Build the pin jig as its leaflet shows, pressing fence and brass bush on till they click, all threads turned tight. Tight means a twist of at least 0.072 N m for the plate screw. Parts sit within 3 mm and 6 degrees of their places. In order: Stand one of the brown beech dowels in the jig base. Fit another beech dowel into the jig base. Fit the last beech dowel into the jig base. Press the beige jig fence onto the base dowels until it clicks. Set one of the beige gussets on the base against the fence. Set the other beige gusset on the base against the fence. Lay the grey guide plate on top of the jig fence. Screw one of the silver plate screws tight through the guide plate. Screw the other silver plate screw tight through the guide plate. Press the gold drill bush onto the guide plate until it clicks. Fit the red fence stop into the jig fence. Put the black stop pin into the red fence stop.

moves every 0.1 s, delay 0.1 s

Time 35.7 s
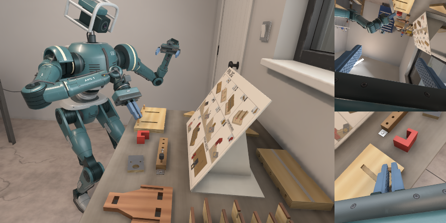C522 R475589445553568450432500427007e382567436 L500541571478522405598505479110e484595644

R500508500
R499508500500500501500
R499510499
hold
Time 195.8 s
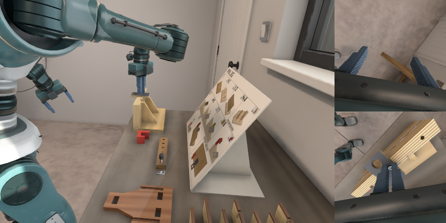C522 R474570472500600500557500582008e503513403 L378599493525587543580456541088e296519477

hold
R500500500500500500510
R500500500500500500507
hold
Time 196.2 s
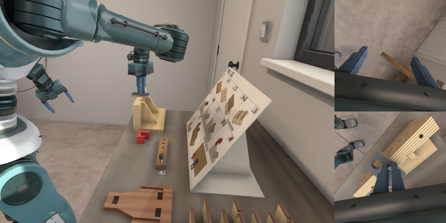C522 R474570472500600500559500581008e503514403 L378599493525587543580456541088e296519477

hold
R500500500500496500500
R500500500500477500500
R500500500500457500500e502495499
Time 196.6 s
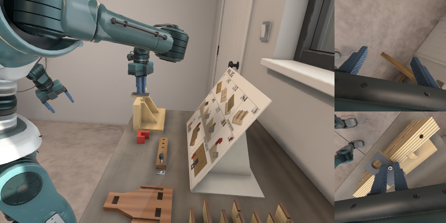C522 R474570472500600500557500582015e503514403 L378599493525587543580456541088e296519477

R500500500500448500500
R500500500500446500500
R500500500500445500500e501494501
R500500500499445500500
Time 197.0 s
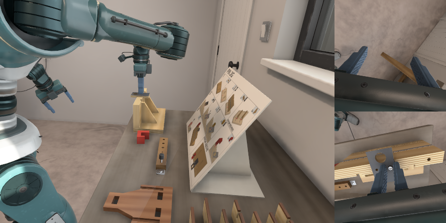C522 R474570472500600501489499599015e503512403 L378599493525587543580456541088e296519477

R500500500499446500500
R500500500499446500500
R500500500500446500500e501494500
R500500500500446501500
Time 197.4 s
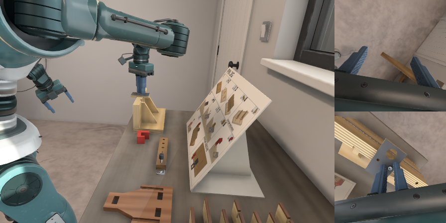C522 R474570472500600500414500551015e504509403 L378599493525587543580456541088e296519477

R500500500499446501500
R500500500499446500500
R500500500500445500500e500494502
R500500500500445500500
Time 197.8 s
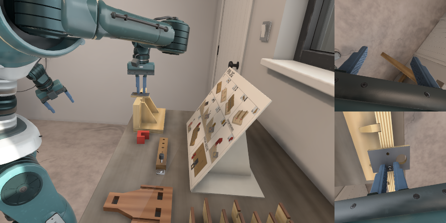C522 R474570472500600500404500472015e504508404 L378600493525587543580456541088e296519477

R500500500500446500500
R500499500500446500500
R500500500499446500500
R500500500499446500500e500496500
